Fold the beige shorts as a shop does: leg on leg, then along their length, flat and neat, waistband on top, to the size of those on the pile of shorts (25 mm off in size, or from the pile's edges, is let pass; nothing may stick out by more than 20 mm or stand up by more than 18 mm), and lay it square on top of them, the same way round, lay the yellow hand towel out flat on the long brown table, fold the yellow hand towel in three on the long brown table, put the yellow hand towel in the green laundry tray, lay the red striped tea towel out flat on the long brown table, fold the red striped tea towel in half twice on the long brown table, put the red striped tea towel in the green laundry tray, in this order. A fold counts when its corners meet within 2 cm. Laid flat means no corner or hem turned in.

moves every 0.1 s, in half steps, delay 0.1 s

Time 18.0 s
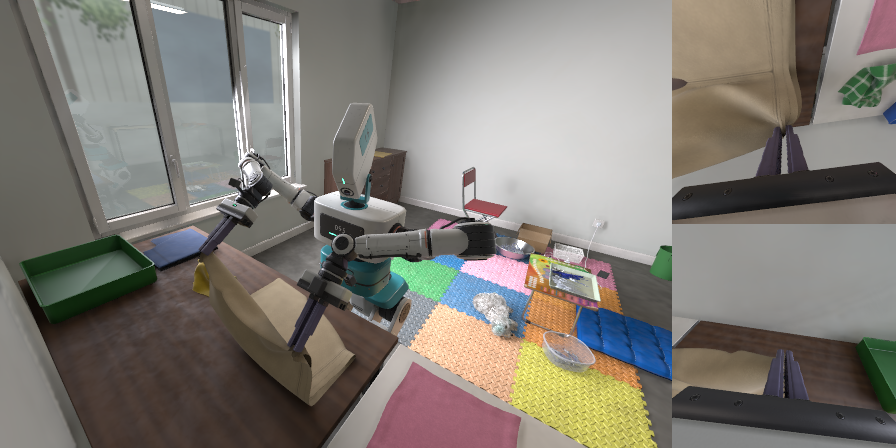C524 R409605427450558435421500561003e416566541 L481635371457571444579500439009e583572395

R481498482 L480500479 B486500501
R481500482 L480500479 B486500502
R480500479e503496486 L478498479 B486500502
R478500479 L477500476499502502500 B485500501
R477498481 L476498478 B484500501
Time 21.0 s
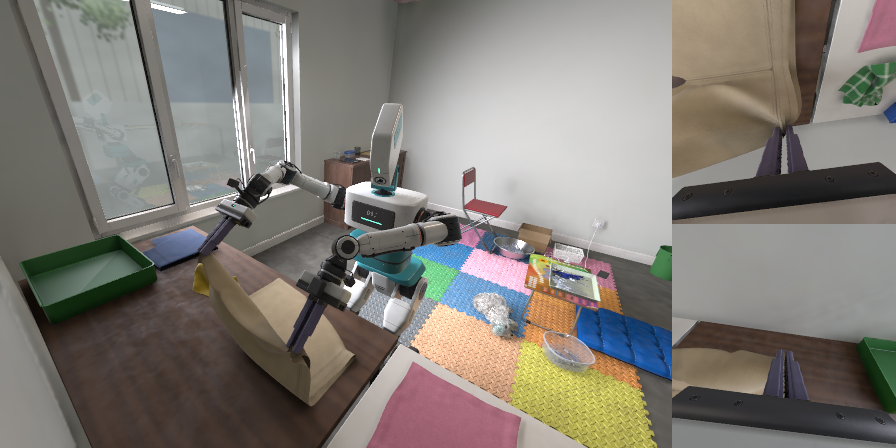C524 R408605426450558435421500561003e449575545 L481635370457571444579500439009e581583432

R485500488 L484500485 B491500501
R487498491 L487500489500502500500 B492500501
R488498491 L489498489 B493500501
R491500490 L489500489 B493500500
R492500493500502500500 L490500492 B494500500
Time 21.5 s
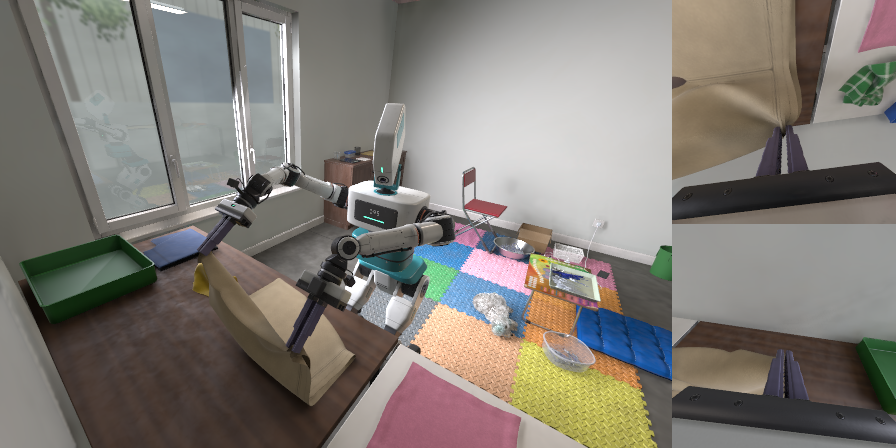C524 R408605427450557435421500561003e453577544 L481635370456571444579500439009e579586437

R493498497 L491498495 B495500501
R496500494 L494500493 B496500501
R495500496 L495502496 B497500500
R496500499 L497500497 B498500500
hold
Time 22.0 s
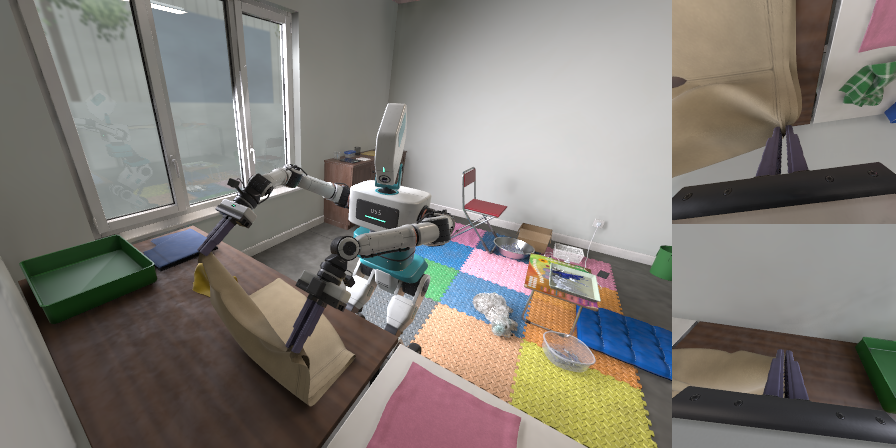C524 R408605427450557435421500561003e455578544 L480635370456571444579500439009e578588440

R498500499
hold
hold
L500498500
hold
hold
R500500500
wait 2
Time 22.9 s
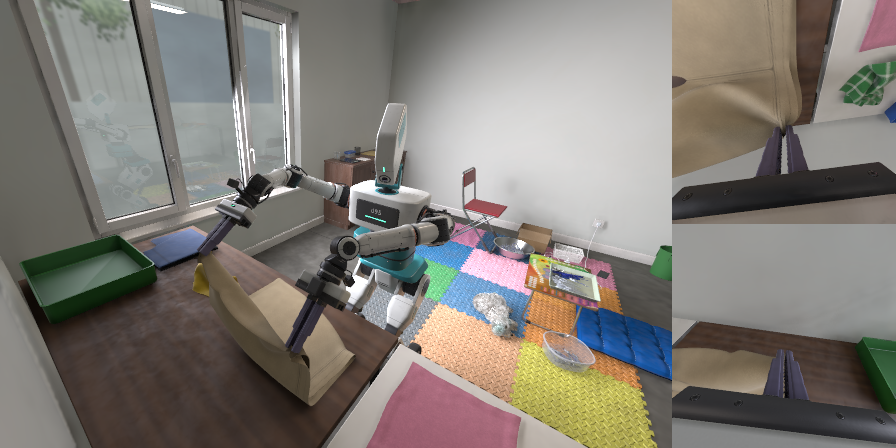C524 R408606427450557435421500561003e456578544 L480635370456571444579500439009e577588440

R510506513 L508504507
R521512528 L515508517497500501500
R529516537 L519508522
R531518538 L520510525497500501500
R529520537 L521510523
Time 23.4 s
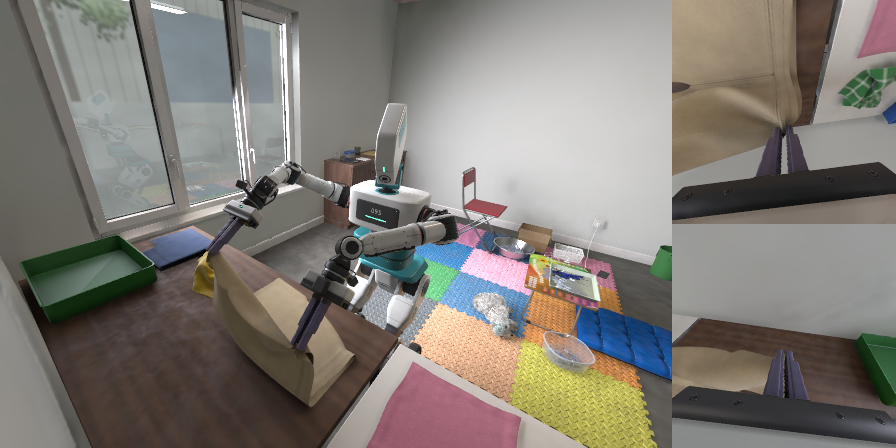C524 R412608433450557435421500561003e453576550 L483636374456569443579500439009e582586439

R529516537 L521512523499500502500
R529520537 L519510522499498502500
R527522536 L517512522497500501500
R525524535 L516514519497500501500
R526522534 L516514519497500501500
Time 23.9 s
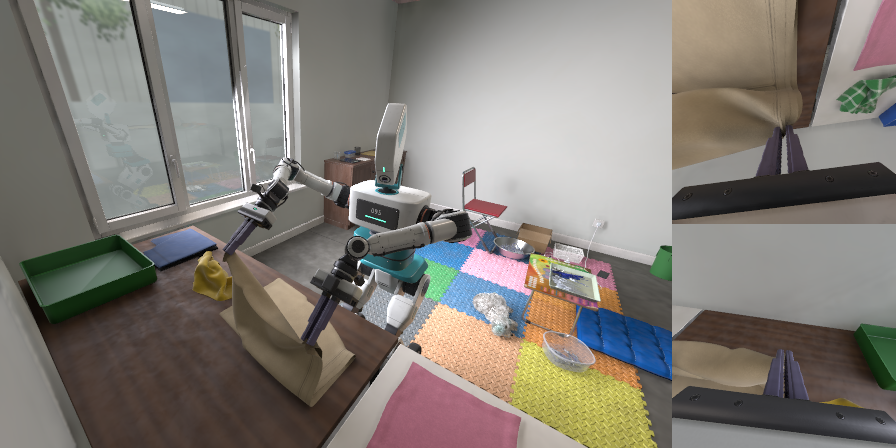C524 R420614443450557435421500561003e449575561 L489639380455567441579500439009e591583437

R528524534 L516512519497500501500
R527526536 L517514522497500501500
R525526535503500499500e496498526 L516514519
R524524533e497498525 L514514518497500501500
R525524531e496502522 L516514519497500503500
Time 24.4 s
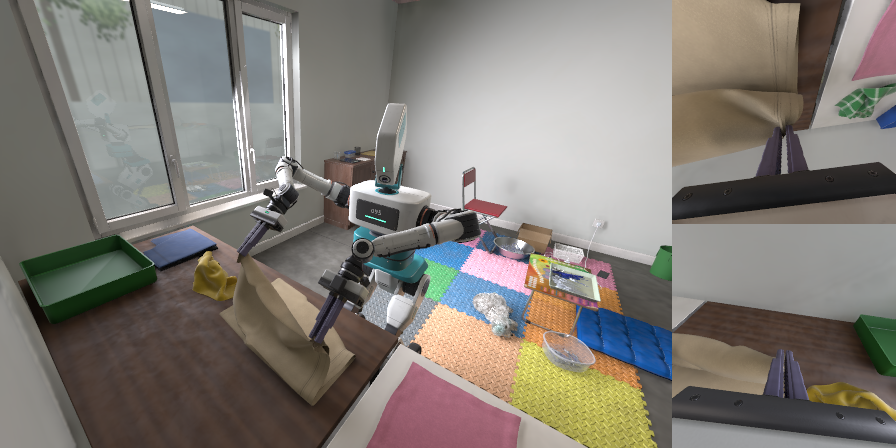C524 R427621452450557435421500561003e447575569 L493643385454565440579500439009e596582437

R525528531e494506521 L516514519
R524526533e494506521 L515514517499498502500
R524526533e494506521 L515514517497498501500
R525530535 L515518521497500501500
R527536536 L517520522497500503500
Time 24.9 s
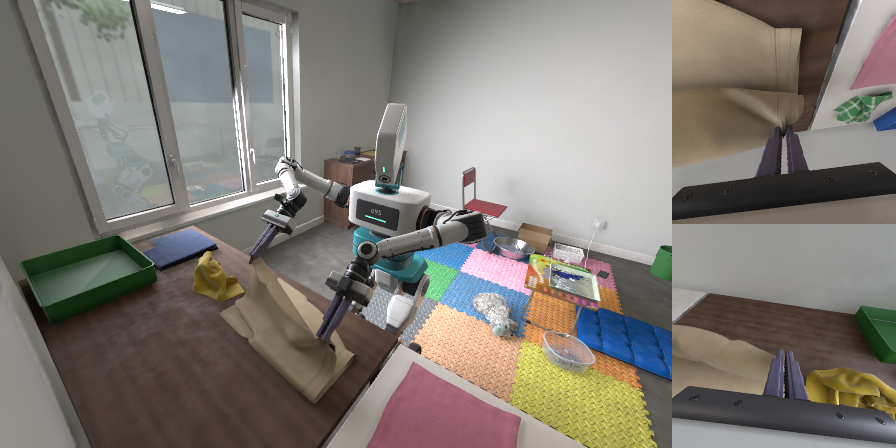C524 R434628461450558435421500561003e446576575 L497647391453562438579500439009e601582436

R528540539 L519522522497500503500
R528540539 L519522522497500503500
R527538536 L518520520495500502500
R526538534 L516520519
R524540533 L516520519497500503500
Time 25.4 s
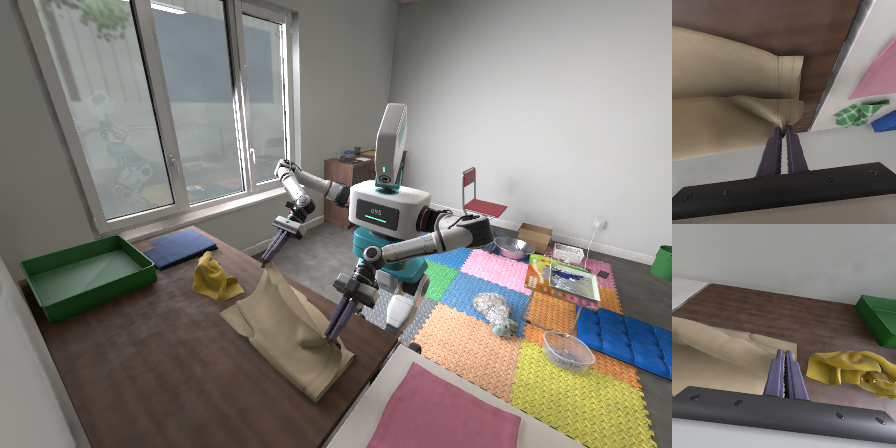C524 R442638471450558435421500561003e443581580 L502653397450559436579500439009e605585434

R524540533 L517520517497500503500e508508497
R522540532 L515520517497500503500
R519540529 L513520516495498502500
R518540526503500499500 L514522514495498502500
R518540524 L512520513497500503500
